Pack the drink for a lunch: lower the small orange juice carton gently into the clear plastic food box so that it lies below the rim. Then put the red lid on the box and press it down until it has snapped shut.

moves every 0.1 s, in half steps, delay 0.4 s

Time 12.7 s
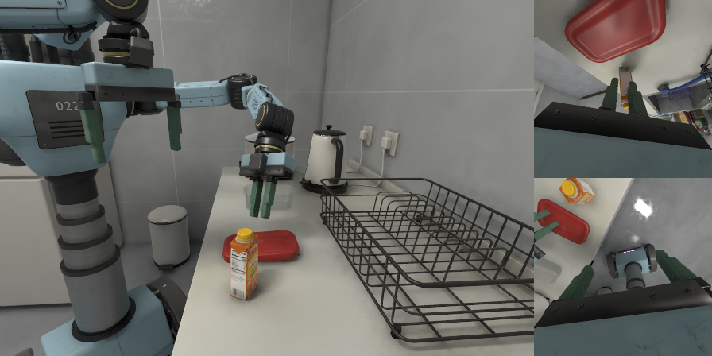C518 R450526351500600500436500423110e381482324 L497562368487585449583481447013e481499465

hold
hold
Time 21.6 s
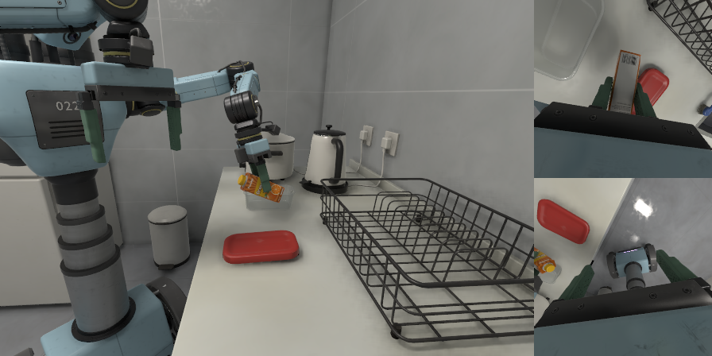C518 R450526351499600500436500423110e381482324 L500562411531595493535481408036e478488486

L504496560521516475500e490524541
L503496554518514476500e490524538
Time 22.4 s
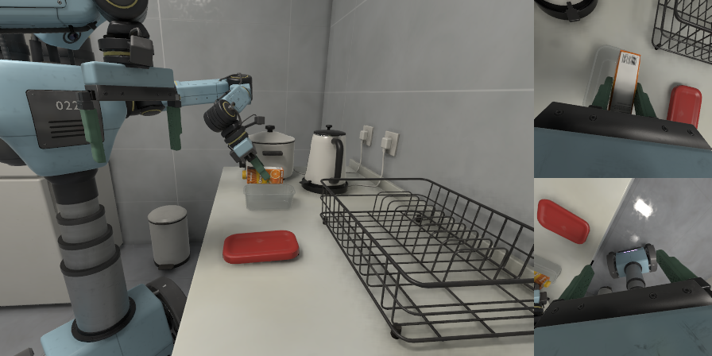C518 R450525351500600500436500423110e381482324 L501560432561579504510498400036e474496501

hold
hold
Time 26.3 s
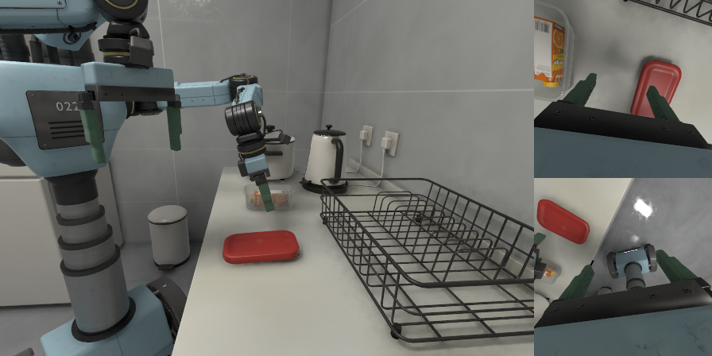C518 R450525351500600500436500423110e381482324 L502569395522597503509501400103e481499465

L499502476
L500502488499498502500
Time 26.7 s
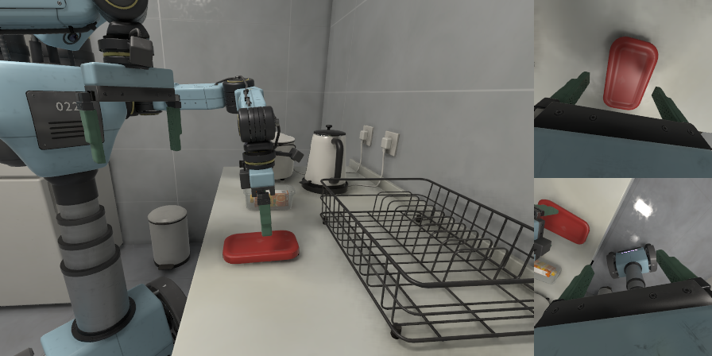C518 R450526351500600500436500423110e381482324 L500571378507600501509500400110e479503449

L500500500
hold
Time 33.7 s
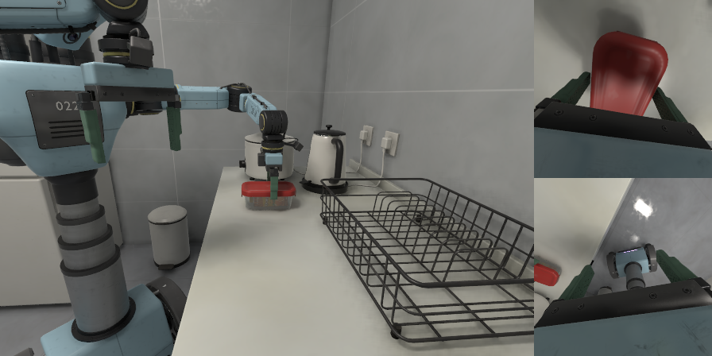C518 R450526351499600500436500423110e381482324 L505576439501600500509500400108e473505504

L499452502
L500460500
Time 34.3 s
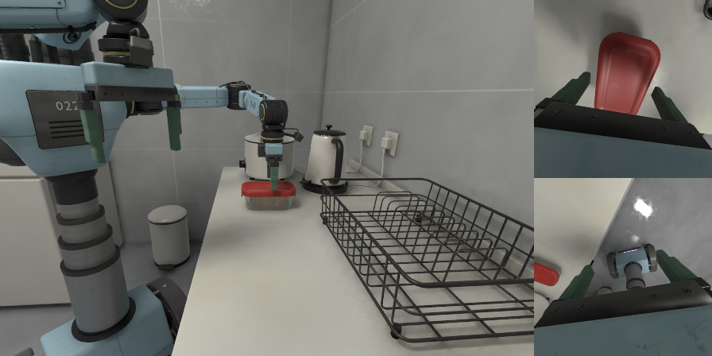C518 R450526351500600500436500423110e381482324 L505567439501600500509500400108e473503506

hold
L489510498499500502466
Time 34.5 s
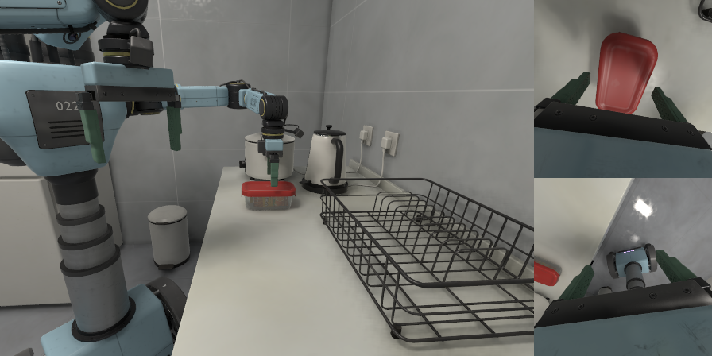C518 R450526351500600500436500423110e381482324 L505565440500600500509500400108e472503506

L479520496
L482524498
L494524498
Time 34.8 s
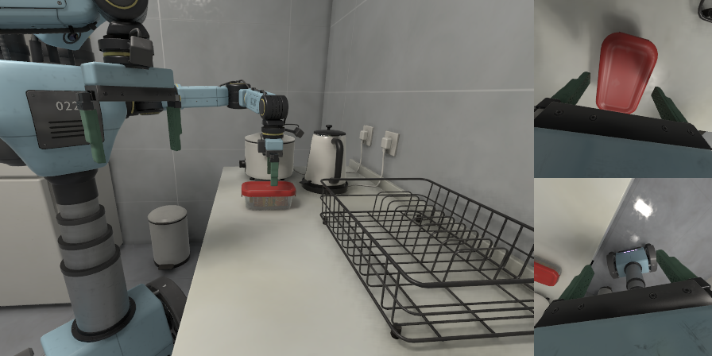C518 R450526351500600500436500423110e381482324 L505565439500600500509500400108e473503506

L500520500
L500514500
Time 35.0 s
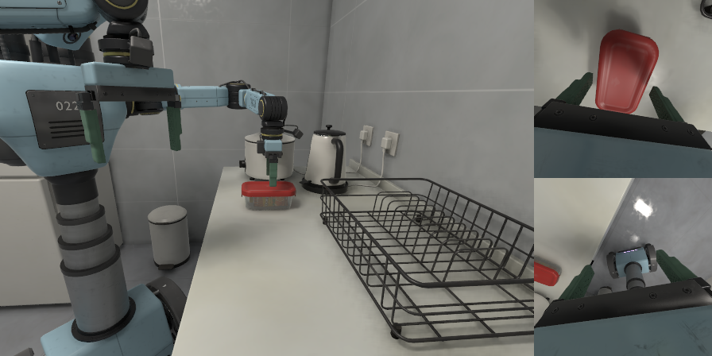C518 R450526351500600500436500423110e381482324 L503567439500600500509500400086e472503506

L500512500
L500516500
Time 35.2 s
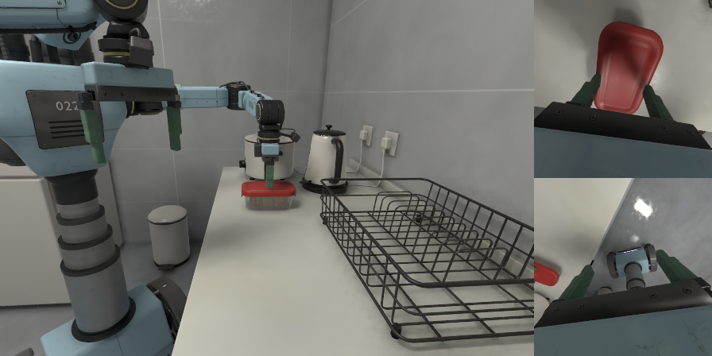C518 R450526351500600500436500423110e381482324 L502569439500600500509500400074e472503506

L500518500
L500522500
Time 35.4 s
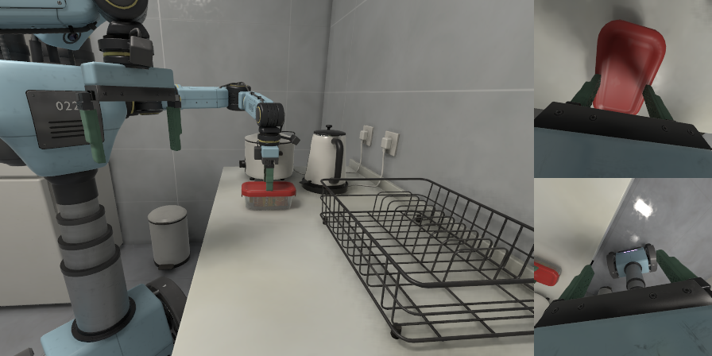C518 R450525351500600500436500423110e381482324 L502571439500600500509500400074e472504506

L500524500
L500528500
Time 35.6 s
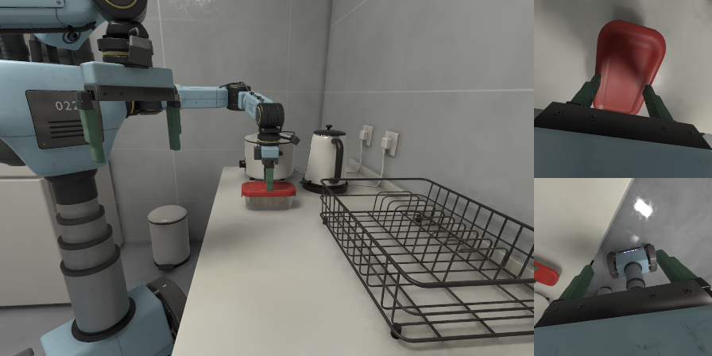C518 R450525351500600500436500423110e381482324 L502571439500600500509500400074e473504506

L500532500
L500534500
L500536500
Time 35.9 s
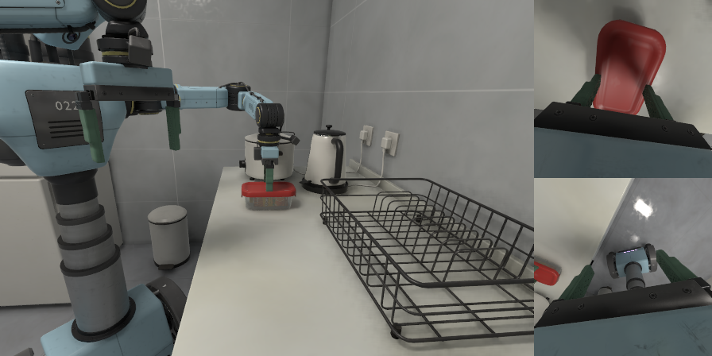C518 R450525351500600500436500423110e381482324 L502571439500600500509500400074e473504506

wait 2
L502510501
L502482501
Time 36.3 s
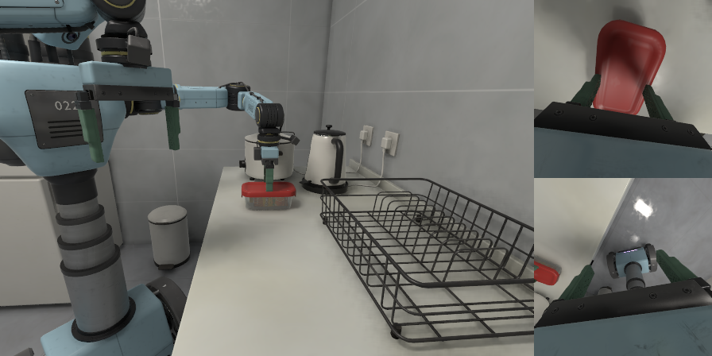C518 R450525351500600500436500423110e381482324 L502571439500600500509500400074e473504506

L506440502e495480508
L509404501498500499536e497470501
L512396503e498470499
L515404503
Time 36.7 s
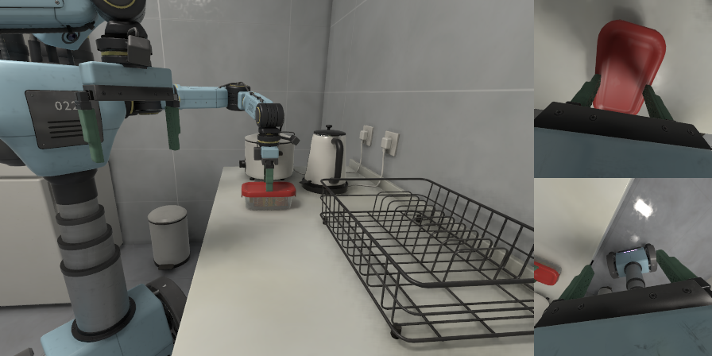C518 R450526351500600500436500423110e381482324 L502571439499600500509500400074e472504506

L512426500
L504452500
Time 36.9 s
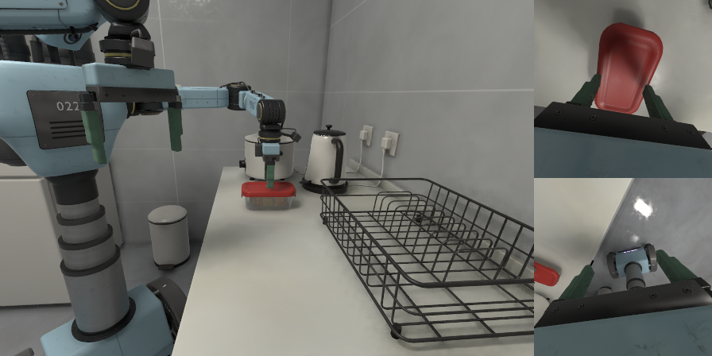C518 R450525351499600500436500423110e381482324 L503562439500600500509500400074e472501506

L503474499
L503490499
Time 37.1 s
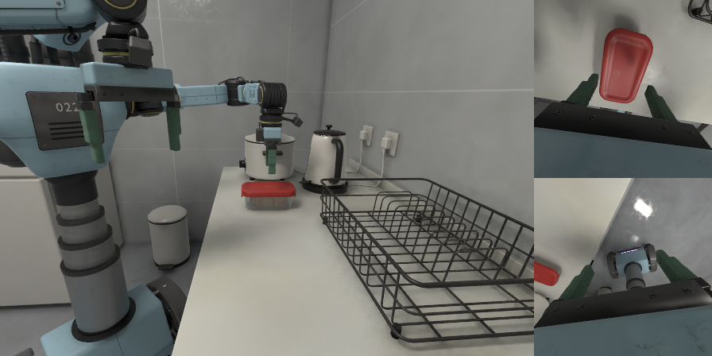C518 R450525351500600500436500423110e381482324 L505552439500600499509499400097e472498506

L502496501
hold
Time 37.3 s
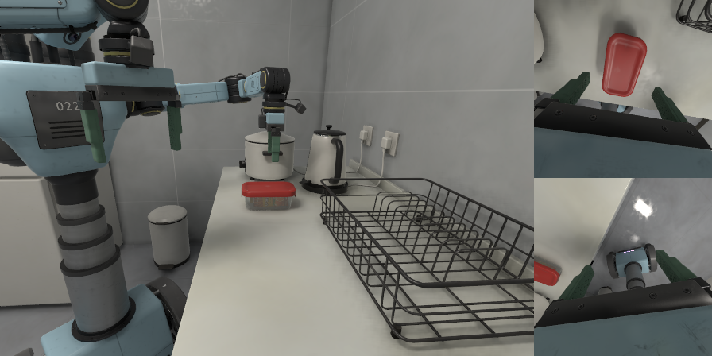C518 R450525351500600500436500423110e381482324 L505544439500600499509499400110e472497505

hold
hold
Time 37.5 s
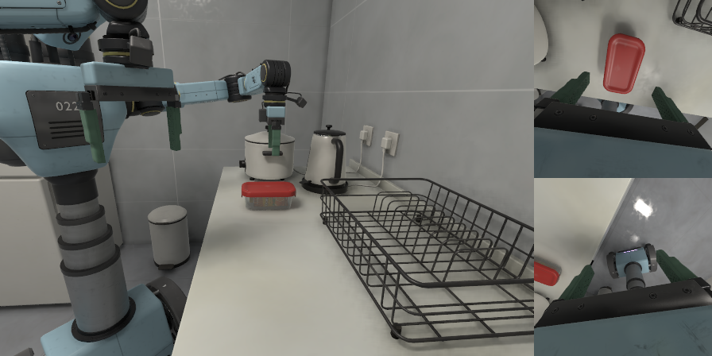C518 R450526351500600500436500423110e381482324 L506542439500600499509500400110e472496505

hold
hold
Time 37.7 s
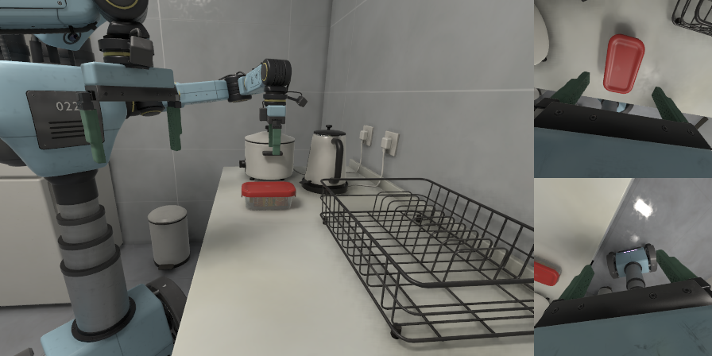C518 R450526351500600500436500423110e381482324 L506542439500600500509500400110e472496505

hold
hold
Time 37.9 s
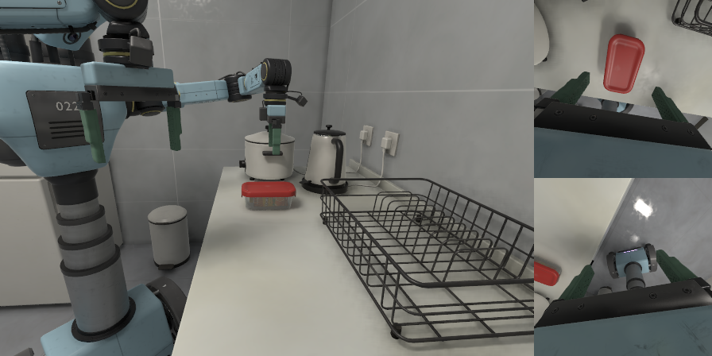C518 R450526351500600500436500423110e381482324 L506542439500600500509500400110e472496505

hold
hold
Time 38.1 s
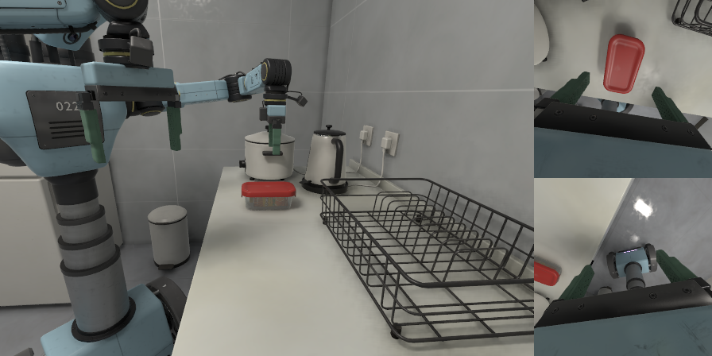C518 R450526351500600500436500423110e381482324 L506542439500600500509500400110e472496505

hold
hold
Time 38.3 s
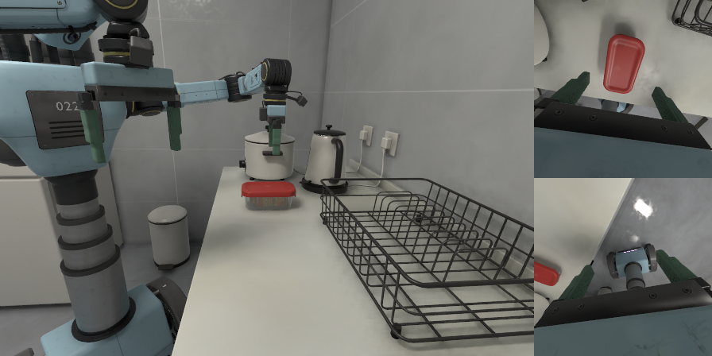C518 R450526351500600500436500423110e381482324 L506542439500600500509500400110e472496505

hold
hold
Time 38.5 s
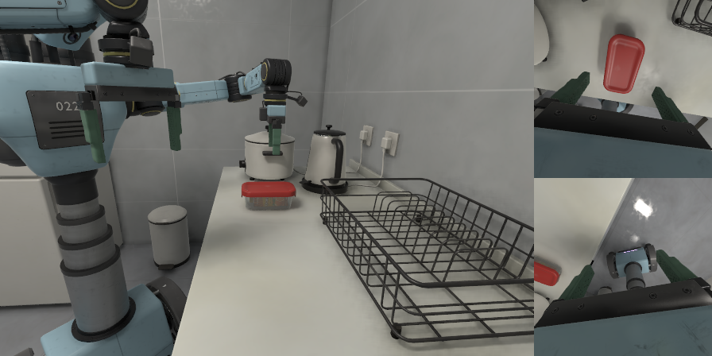C518 R450526351500600500436500423110e381482324 L506542439500600500509500400110e472496505

done
